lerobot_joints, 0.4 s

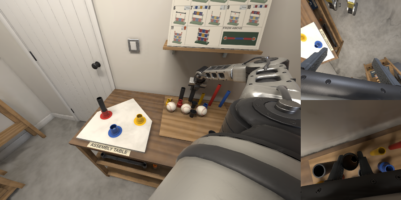R joints 81 89 -109 64 -102 42 48, 347 -750 150, 25 -44 -86, -87 -49 0, 32. L joints 160 40 -112 100 -35 107 -122, 292 177 570, 0 0 -100, 0 100 0, 110. Torso joints 483. Base. Head -43 40. Camera 102 -58 586, 56 -52 -64, -68 -73 0
{"right_j1.pos": 81.3, "right_j2.pos": 89.2, "right_j3.pos": -108.9, "right_j4.pos": 64.3, "right_j5.pos": -101.5, "right_j6.pos": 41.9, "right_j7.pos": 47.9, "right_grip.pos": 29, "left_j1.pos": 159.7, "left_j2.pos": 40.4, "left_j3.pos": -112.0, "left_j4.pos": 100.3, "left_j5.pos": -35.1, "left_j6.pos": 107.3, "left_j7.pos": -121.8, "left_grip.pos": 100, "t1.pos": 483.0, "forward.pos": 0.0, "left.pos": 0.0, "turn_left.pos": 0.0, "pan.pos": -43.0, "tilt.pos": 40.1}

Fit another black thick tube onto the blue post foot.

{"right_j1.pos": 83.3, "right_j2.pos": 91.3, "right_j3.pos": -105.9, "right_j4.pos": 66.5, "right_j5.pos": -103.5, "right_j6.pos": 46.1, "right_j7.pos": 47.0, "right_grip.pos": 0, "left_j1.pos": 159.7, "left_j2.pos": 40.4, "left_j3.pos": -112.0, "left_j4.pos": 100.4, "left_j5.pos": -35.1, "left_j6.pos": 107.3, "left_j7.pos": -121.8, "left_grip.pos": 100, "t1.pos": 483.0, "forward.pos": 0.0, "left.pos": 0.0, "turn_left.pos": 0.0, "pan.pos": -42.9, "tilt.pos": 40.0}
